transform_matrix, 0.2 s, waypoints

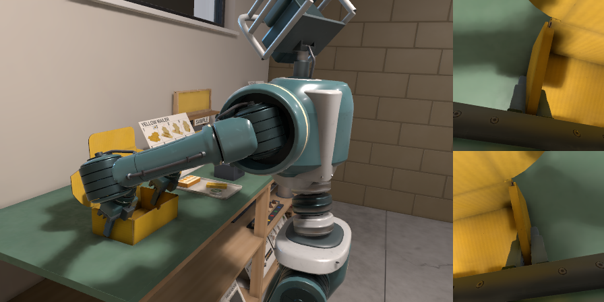R 530 -115 42, 43 -1 -90, -3 -100 0, 9. L 535 115 25, 40 -1 -92, -2 -100 0, 9. Base. Camera -161 870 526, 38 -89 -24, -91 -41 5
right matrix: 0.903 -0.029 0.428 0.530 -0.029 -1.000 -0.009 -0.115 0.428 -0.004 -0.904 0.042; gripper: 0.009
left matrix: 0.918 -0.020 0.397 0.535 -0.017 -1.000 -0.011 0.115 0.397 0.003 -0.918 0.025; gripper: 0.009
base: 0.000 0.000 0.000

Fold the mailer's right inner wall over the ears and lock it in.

right matrix: 0.905 -0.019 0.425 0.531 -0.019 -1.000 -0.005 -0.110 0.425 -0.004 -0.905 0.042; gripper: 0.001
left matrix: 0.909 -0.023 0.415 0.535 -0.017 -1.000 -0.019 0.117 0.415 0.010 -0.910 0.019; gripper: 0.000
base: 0.001 0.000 0.000
